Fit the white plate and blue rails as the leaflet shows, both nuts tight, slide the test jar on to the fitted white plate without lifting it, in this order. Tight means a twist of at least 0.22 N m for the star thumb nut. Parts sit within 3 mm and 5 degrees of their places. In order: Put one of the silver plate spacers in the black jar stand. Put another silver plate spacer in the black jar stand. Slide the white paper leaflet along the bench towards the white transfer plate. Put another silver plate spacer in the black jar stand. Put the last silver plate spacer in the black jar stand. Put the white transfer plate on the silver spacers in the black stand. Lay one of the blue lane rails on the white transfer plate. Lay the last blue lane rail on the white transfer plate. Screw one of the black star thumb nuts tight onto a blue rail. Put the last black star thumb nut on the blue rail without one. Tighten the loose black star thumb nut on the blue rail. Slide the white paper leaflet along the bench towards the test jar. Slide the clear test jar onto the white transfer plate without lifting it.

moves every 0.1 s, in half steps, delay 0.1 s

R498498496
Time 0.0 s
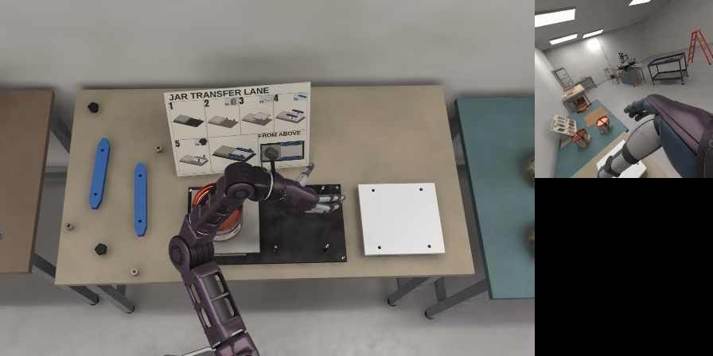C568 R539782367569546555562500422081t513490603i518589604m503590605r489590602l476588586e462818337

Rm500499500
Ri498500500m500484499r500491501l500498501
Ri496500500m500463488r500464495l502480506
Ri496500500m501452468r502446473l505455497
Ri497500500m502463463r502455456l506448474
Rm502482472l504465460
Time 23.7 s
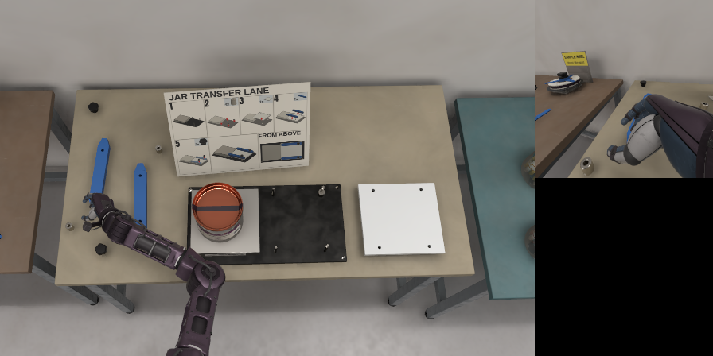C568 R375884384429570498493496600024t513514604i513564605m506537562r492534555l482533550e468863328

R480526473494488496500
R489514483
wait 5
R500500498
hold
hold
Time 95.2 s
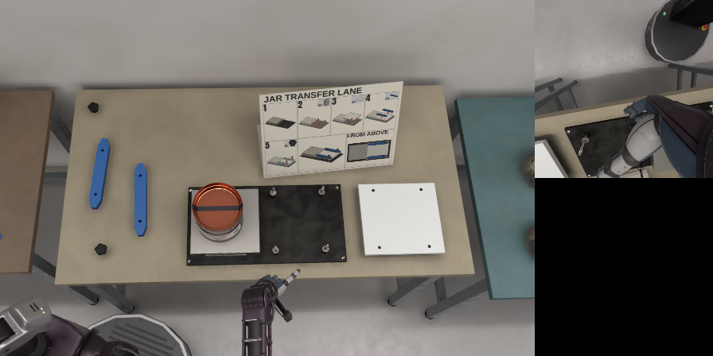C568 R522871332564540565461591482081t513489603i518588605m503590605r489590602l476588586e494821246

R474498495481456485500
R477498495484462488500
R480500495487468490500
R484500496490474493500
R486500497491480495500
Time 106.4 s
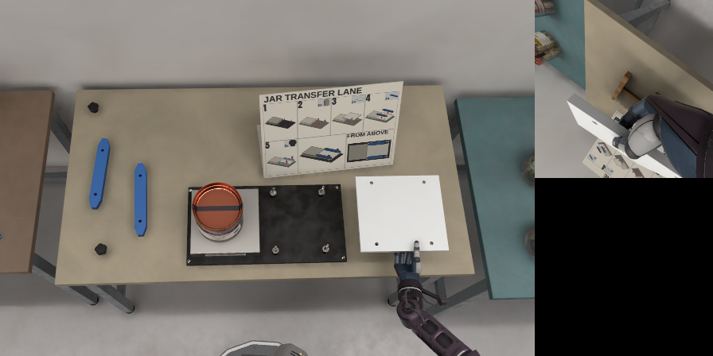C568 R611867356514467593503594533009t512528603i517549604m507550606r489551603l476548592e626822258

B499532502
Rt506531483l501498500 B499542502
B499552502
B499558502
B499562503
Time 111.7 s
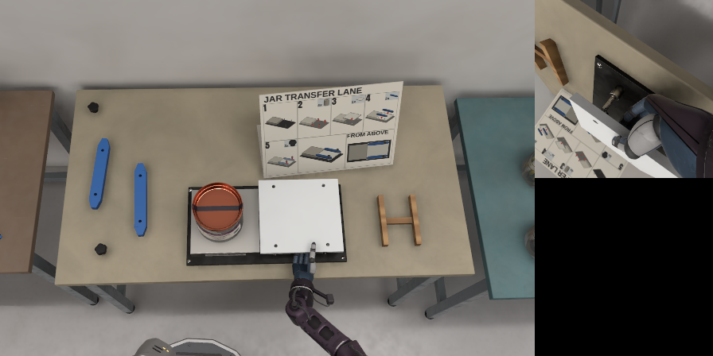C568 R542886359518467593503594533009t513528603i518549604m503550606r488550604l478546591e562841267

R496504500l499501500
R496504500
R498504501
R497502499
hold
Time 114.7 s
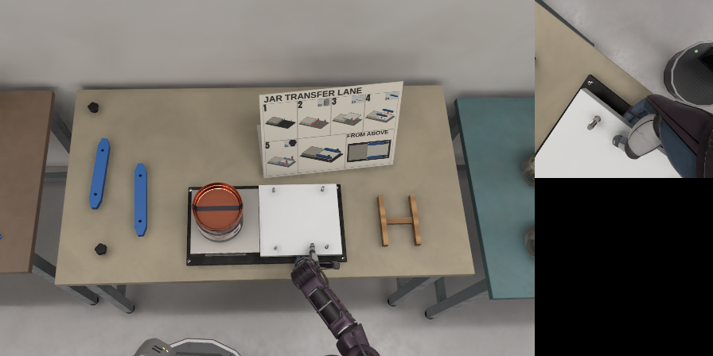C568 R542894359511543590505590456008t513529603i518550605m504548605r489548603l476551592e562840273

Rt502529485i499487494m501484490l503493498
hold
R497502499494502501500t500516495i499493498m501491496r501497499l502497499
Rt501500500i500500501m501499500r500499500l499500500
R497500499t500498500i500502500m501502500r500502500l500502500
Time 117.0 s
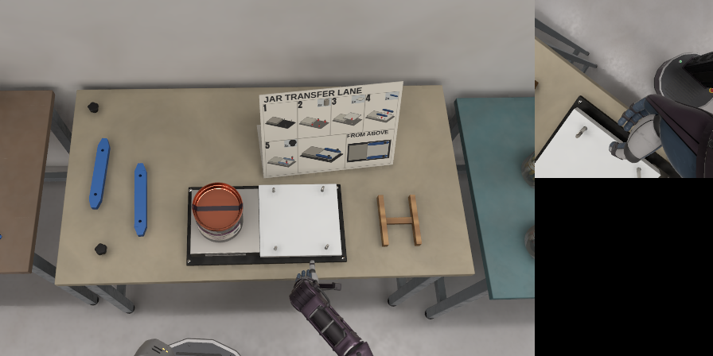C568 R540880341511546588504588453027t513520604i518559605m503559605r489559602l477561592e563820261

hold
R498500501
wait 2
Rt500499501i500501501
Rt500493502i500509502m500505501r500496498l500499500
Rt500483502i501519502m501515502r501485489l502488496
Rt500475499i502523500m501525501r502475472l505474482
Rt500476497i502521497m502526499r502480463l506473467
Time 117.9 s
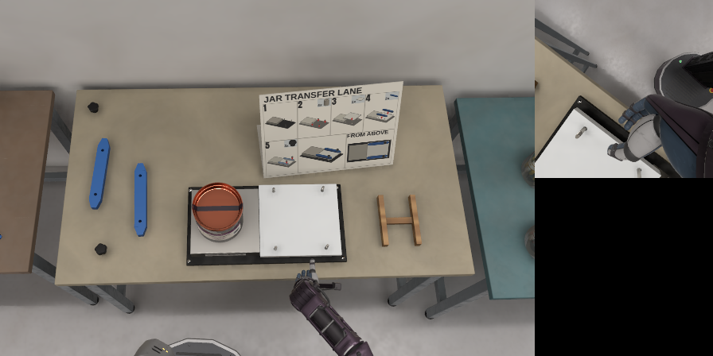C568 R540881341511546588504588453040t513513606i518568607m503564606r490554599l477558591e563820261

Ri501513497r501489468l502484466
Rl500496477
Rl500500491
Rr500500496l501500496
Rr500501497l501500497
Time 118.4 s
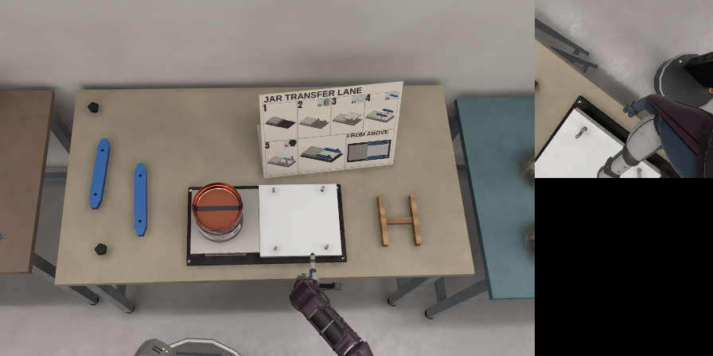C568 R540881341511547588504588453081t513490603i520589604m505589605r491533559l482532553e563820261

R498496501
R498488501e500492500
R498476501r500500499e500478500
R497464499e500462500
R497454499e500452500
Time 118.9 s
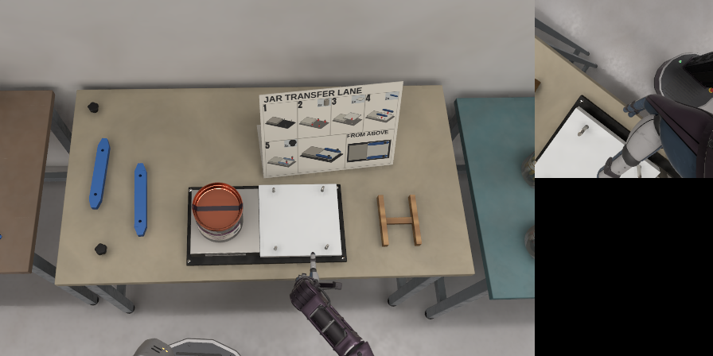C568 R540878341511546588504588453081t513489603i520589604m505590605r491534556l482532550e563818261

R497442499e499444498
R498436501e500442496
R498438501e499444498
R498446501e499448498
R497456499e500454500
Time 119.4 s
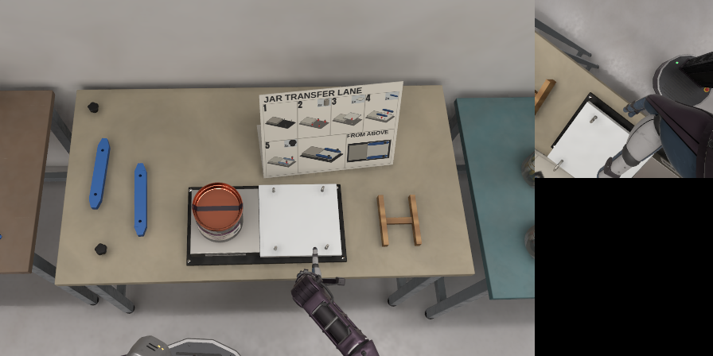C568 R540864341511546588504588453081t513489603i520589604m505590605r491533556l482532550e563805260

R496454500e500454500
R496452502e500452500
R498454501e500452500
R498452501e501450497
R498452501e500450500
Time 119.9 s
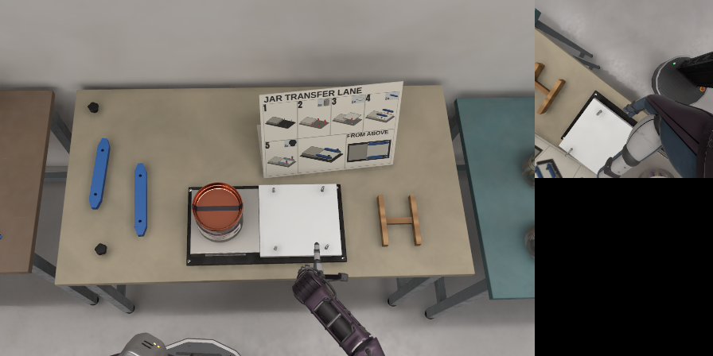C568 R540853341511547588504588453081t513489603i520589604m505590605r491533556l482532550e563793260

R497452499e500448500
R497452499e500450500
R498452501e500450500
R496460502e501452502
R498470501e499462503
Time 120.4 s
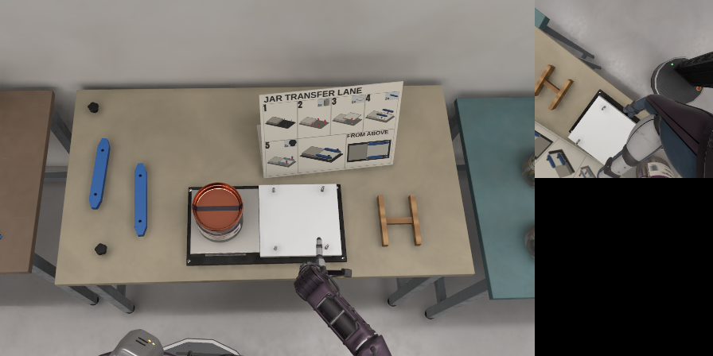C568 R540842341511546588504588453081t513489603i520589604m505590605r491533556l482532550e563781260

R498484501e500478500
hold
hold
hold
B503502505
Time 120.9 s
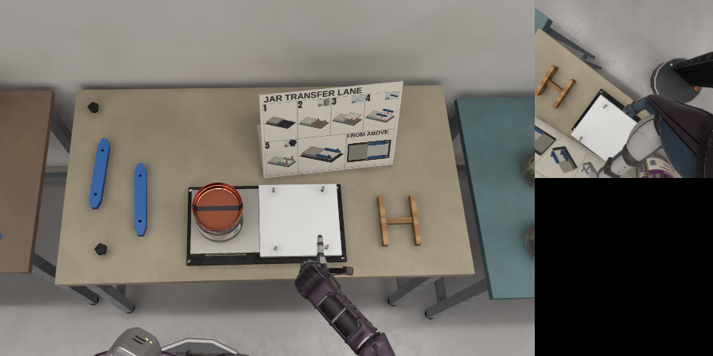C568 R540837341511547588504588453081t513489603i520589604m505590605r491533556l482532550e563776261

B509506517
R495498503 B518512532
B527518546
B533524558
B536527565
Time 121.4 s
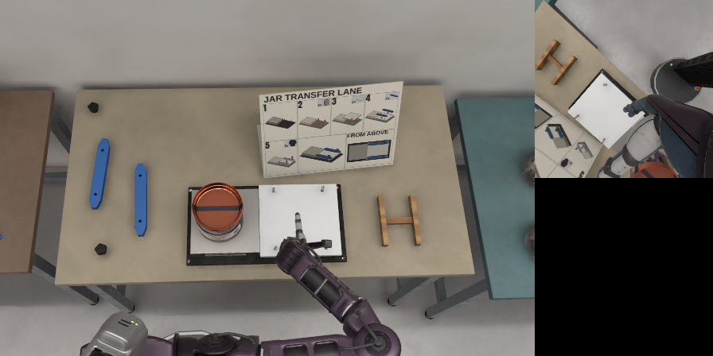C568 R524837360501546589509588454081t513489603i520589604m505590605r491533556l482532550e557777279

B538528569
B537527567
B533524561
B528521552
B522515539
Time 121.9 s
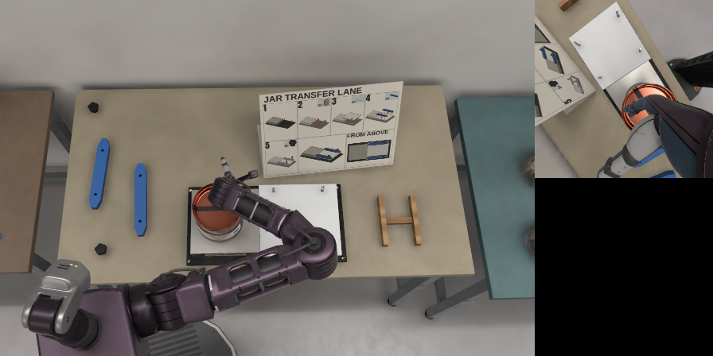C568 R478837396480547586521588457081t513489603i520589604m505590605r491533556l482532550e531776325

B514509524
B505503509
hold
hold
hold
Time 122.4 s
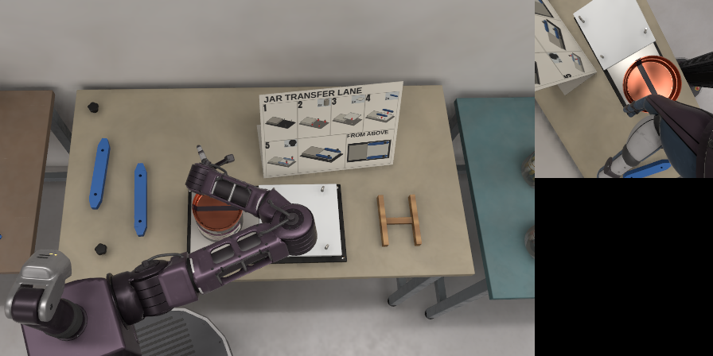C568 R467837402474546585523588459081t513489603i520589604m505590605r491533556l482532550e520776338

hold
hold
hold
hold
hold
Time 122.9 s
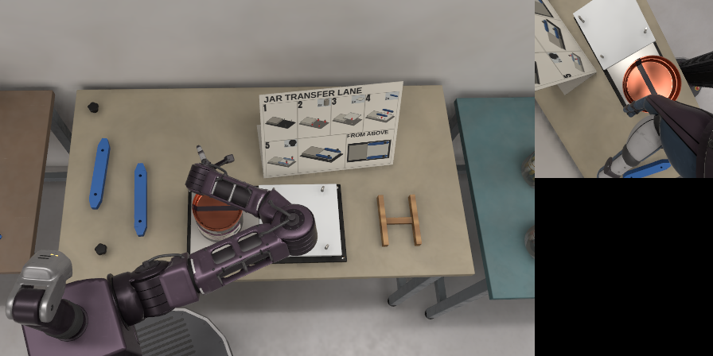C568 R466837402474547585523588459081t513489603i520589604m505590605r491533556l482532550e520776338

R496500500500502502500
R490506507500506506500
R481516517501516514500
R470528528500526524500
R456538535499536536500
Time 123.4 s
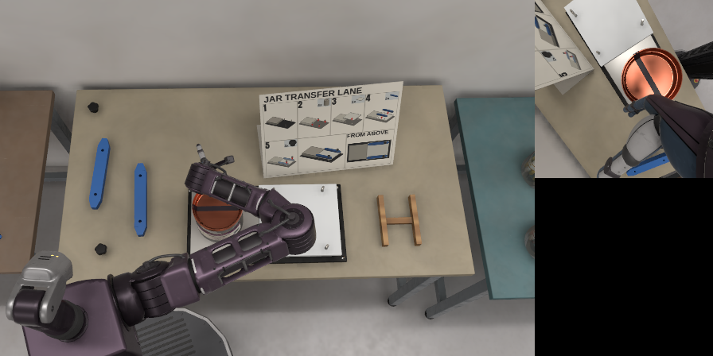C568 R464839404478545587514589458081t513489603i520589604m505590605r491533556l482532550e520779339

R443548542497546544500
R427556543496554550500
R409564540492558557500e452590554
R390568538486560561500e436594557
R370570531482562563500e422596558
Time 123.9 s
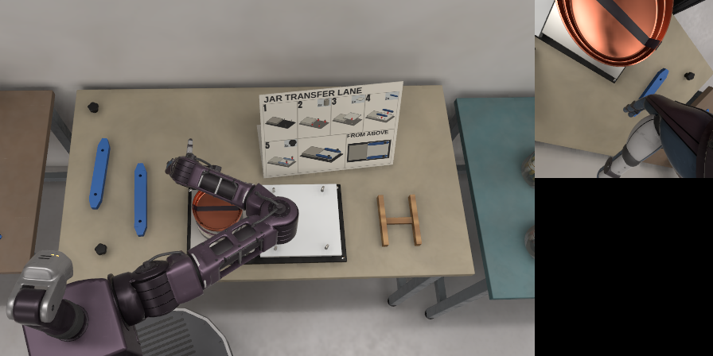C568 R448852415498544590459581459081t513489603i520589604m505590605r491533556l482532550e512799350

R355568520476560564500e409596550
R344560509474556564500e401586545
R337552497472552562500e394578537
R337542487472548556500e392568532
R342532479472542552500e393554524
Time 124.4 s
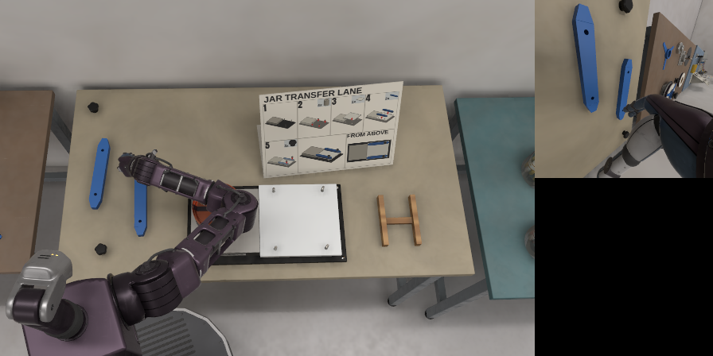C568 R412869418511565575410538480081t513489603i520589604m505590605r491533556l482532550e489821363

R354522474473534546500e403542517
R374512471477526538500e416532510
R400506473480520529500e434524505
R426502477486514523500e452516501
R457500485491508513500e472508500
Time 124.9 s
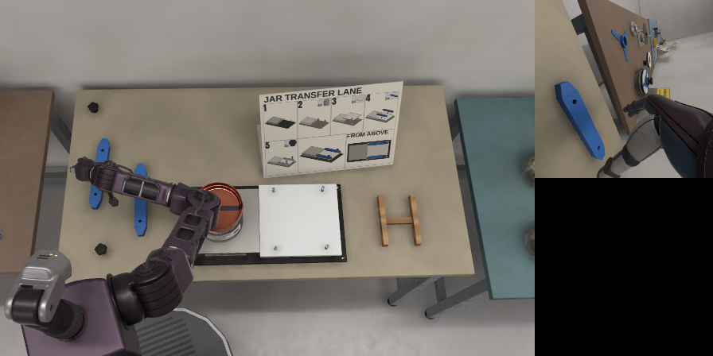C568 R380874412504582557400504501081t513489603i520589604m505590605r491533556l482532550e466832367

Re490502501
hold
hold
R498498498
hold
hold
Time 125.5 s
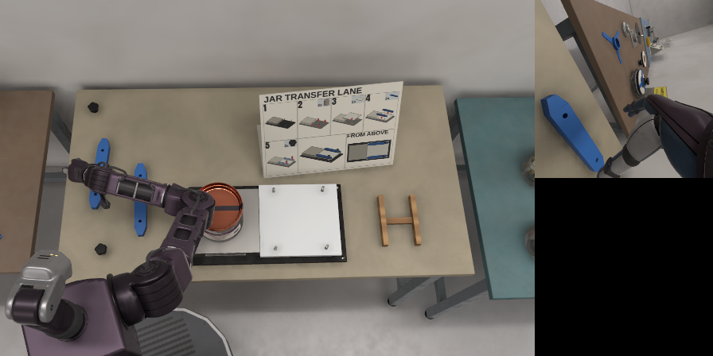C568 R377874411502584555400500503081t513489603i520589604m505590605r491533556l482532550e462833367

hold
R500498496
hold
hold
hold
R498532504t500517501i500488501m500488500
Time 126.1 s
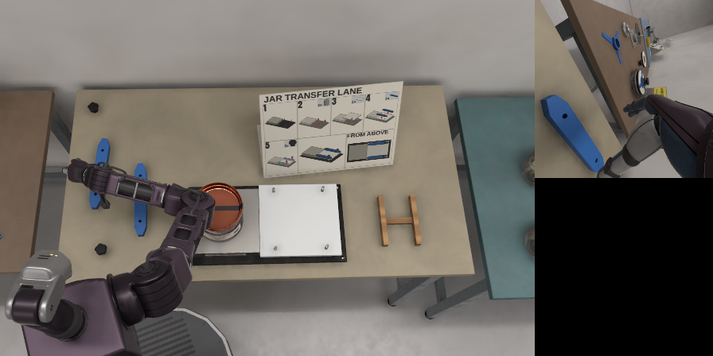C568 R377874411502584555400500503081t513489603i520589604m505590605r491533556l482532550e462833367

R499564512
R501588518500502502500t500515501i500487500m500488500
R502590522t500503500i500499500m500498500
R500584526t501516499i500491500m500490499r500501498l500501499
R500570530502500500500t500505500i500498500m500498500r500501500l500501500
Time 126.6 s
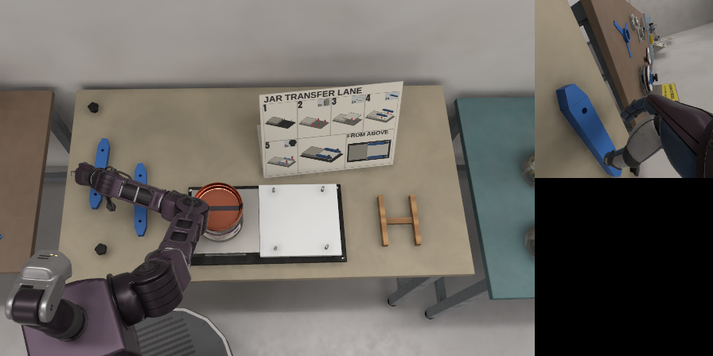C568 R377891415502584554400500504059t513505605i520577605m505577605r491533555l482532550e458837364

R500554530t501516499i500491500m500493500r500500499l500501499
R500538524t499493500i500501500m500500501r500500501l500500501
R501518512m500499500
Rt499489500
Rt500495500i500501500
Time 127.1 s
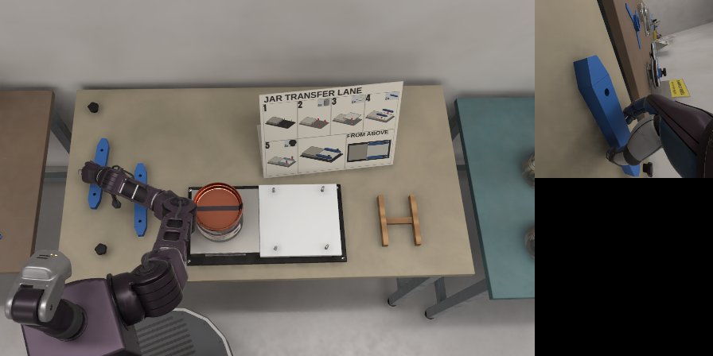C568 R377901421502584555400499504050t512509605i520572606m505572605r492534555l482533550e451837364

hold
R498500498
R498500498
hold
Rt500505500i500496500m500495500
hold
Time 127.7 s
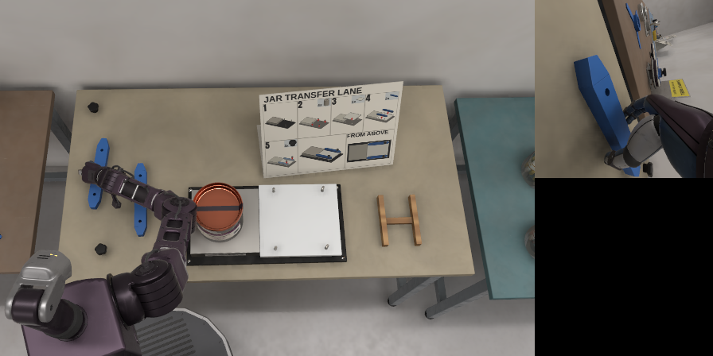C568 R377901421502584555400499504053t513506605i520572606m505572605r492534556l482533550e451837364

Rt500505500i500496500m500495500
Rt500505500i500496500m500495500
Rt500504500i500495500m500495500
Rt500504500i500495500m500495500
Rt500504500i500495500m500501500
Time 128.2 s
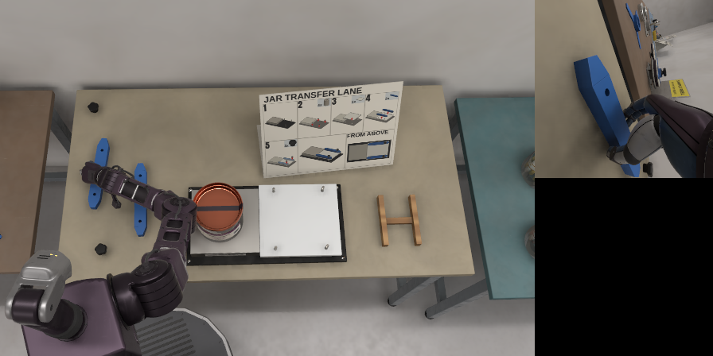C568 R377901421502584555400499504040t513513605i520566606m505565605r492534556l482533550e451837364

Rt500504500i500494500m500502500
Rt500504500i500494500m500502500
Rt500504499i500497499m500497499
Rt501516496i499492498m500491498r500500498l500500498
Rt502527492i499487496m500486496
Rt503529491i498485496m500487496r500500497l501500498
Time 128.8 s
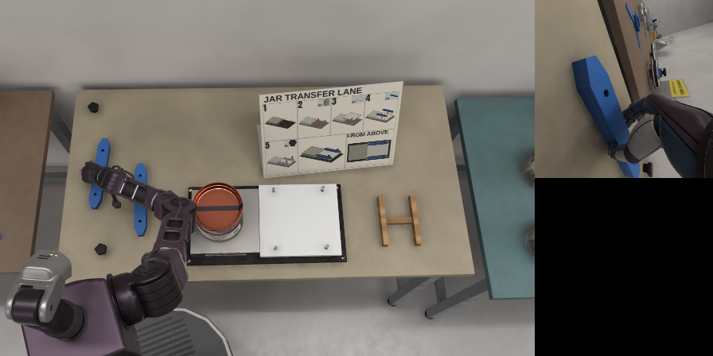C568 R377901421502584555400499504033t513517604i520561605m505562605r492534555l482533550e451837364

Rt503529491i498483496m499486496l501501498
R498492496t503529490r500500498
R498478496r500500498l500500498
R500464498r500500498l500500498
R500452500500498500500
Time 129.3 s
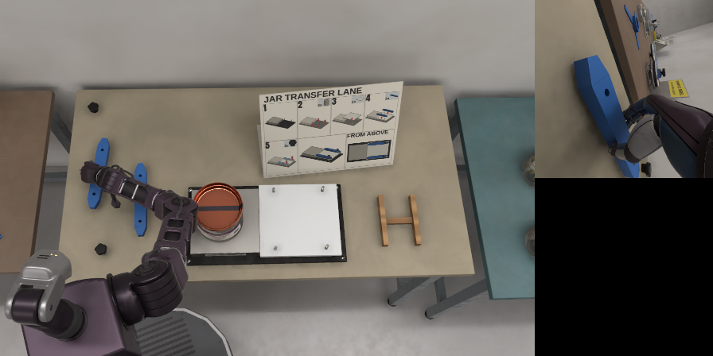C568 R377899420502584555400500504031t513518604i520561606m505561605r492534552l482534547e452837364

R500450498r500500498l500500498
R498456498
R498470498
R498484498t502529490i499483495r500501498l500501498
hold
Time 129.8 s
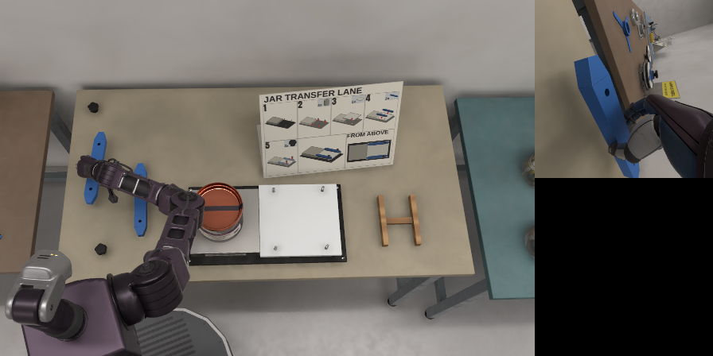C568 R377890421501584555400499503031t513518604i519561606m505561605r492534549l482534544e456834367

hold
hold
R526486502496510496500
R553472508492518495500r500501499
R579458513488526495500
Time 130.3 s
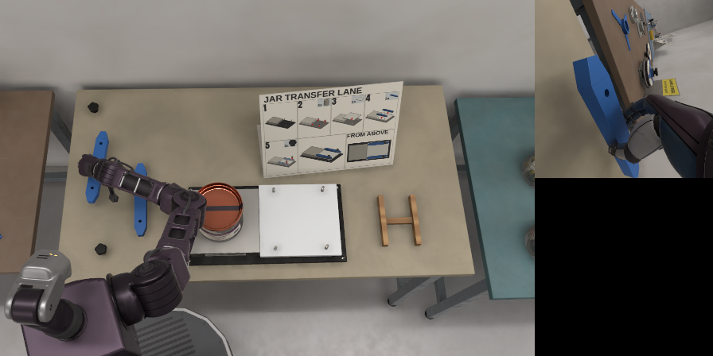C568 R380888421505585553400501507031t513518605i520561606m505561605r492535548l482535543e457834367

R591452512488528495500
R597448509489530493500
R599448507491528493500
R599448505491528493500e568460499
R600448503491528493500
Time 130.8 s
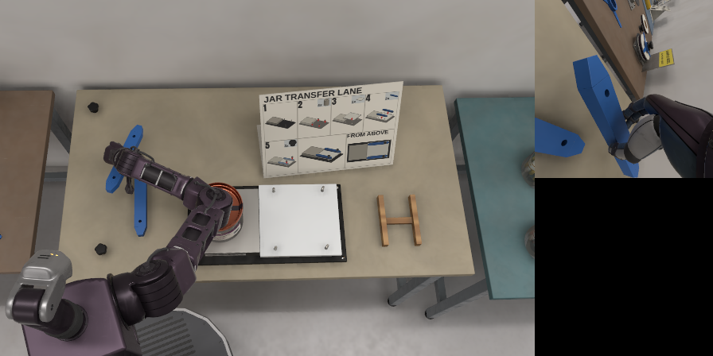C568 R402878424519588543404507528031t513518605i520561606m505561605r492536547l482535543e473828367

R598448501493526492500
R600450499495524492500
R602452497495524492500
R604454497497526492500
R602456495497526492500
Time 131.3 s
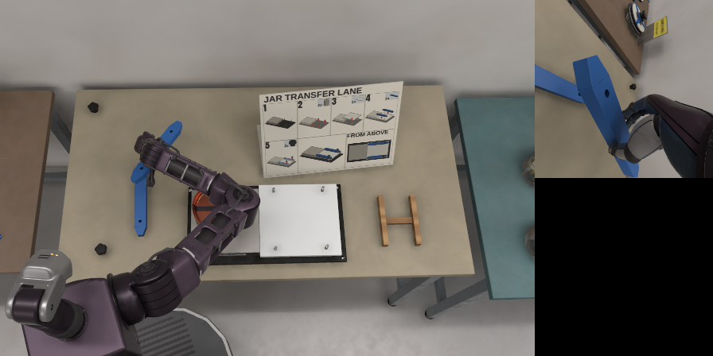C568 R430865424533589532414515549031t513518605i521561606m505561605r492536547l482535543e490818364

R602458495500524494500
R604460493500524494500
R608462490500524494500
R607466488502524494500
R605470487502526494500
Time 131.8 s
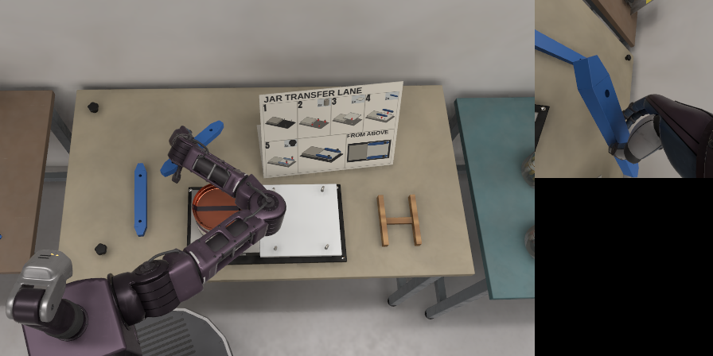C568 R457855422544587523427519566031t513518605i521561606m505561605r492536547l482535543e505806357

R607474486504526494500
R609478484504526494500
R609486482504526496500
R607492480506528496500
R609502478508530495500
